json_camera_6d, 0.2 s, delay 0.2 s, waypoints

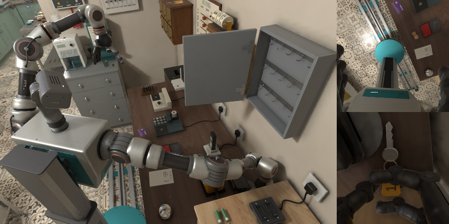R 506 459 1113, 11 83 55, 99 -9 -6, 37, tips 0 -26 145, 23 -16 121, 0 29 146, -23 -16 121. L -319 -276 1090, 9 76 65, 96 12 -27, 126, tips 0 76 145, 23 -74 147, 0 -74 147, -23 -74 147. Base. Camera 1861, -8 -76 -65
{"right": {"position": [0.506, 0.459, 1.113], "rotation": [0.002, -0.556, 0.831, 0.994, -0.088, -0.061], "gripper": 0.037, "thumb": [0.000, -0.026, 0.145], "index": [0.023, -0.016, 0.121], "middle": [0.000, 0.029, 0.146], "ring": [-0.023, -0.016, 0.121]}, "left": {"position": [-0.319, -0.276, 1.090], "rotation": [0.282, -0.641, 0.714, 0.955, 0.122, -0.269], "gripper": 0.126, "thumb": [0.000, 0.076, 0.145], "index": [0.023, -0.074, 0.147], "middle": [0.000, -0.074, 0.147], "ring": [-0.023, -0.074, 0.147]}, "base": [0.000, 0.000, 0.000]}

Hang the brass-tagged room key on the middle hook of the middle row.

{"right": {"position": [0.506, 0.459, 1.114], "rotation": [-0.004, -0.555, 0.832, 0.994, -0.094, -0.058], "gripper": 0.017, "thumb": [0.000, -0.012, 0.145], "index": [0.023, -0.017, 0.121], "middle": [0.000, 0.020, 0.147], "ring": [-0.023, -0.017, 0.121]}, "left": {"position": [-0.319, -0.276, 1.090], "rotation": [0.283, -0.640, 0.714, 0.955, 0.122, -0.269], "gripper": 0.126, "thumb": [0.000, 0.076, 0.145], "index": [0.023, -0.074, 0.147], "middle": [0.000, -0.074, 0.147], "ring": [-0.023, -0.074, 0.147]}, "base": [0.000, 0.000, 0.000]}
